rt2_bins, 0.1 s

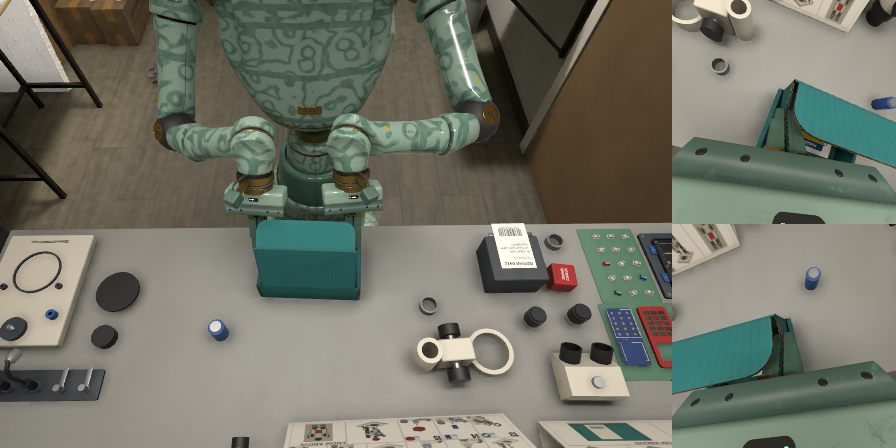R 503 -99 941, 51 -5 -86, -10 -99 0, 2. L 503 91 942, 52 3 -85, 11 -99 3, 2. Base. Camera 918 52 1683, -52 1 -85, 2 100 0

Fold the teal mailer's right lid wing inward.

0 123 128 123 128 114 128 244 123 128 124 127 115 129 244 128 128 128
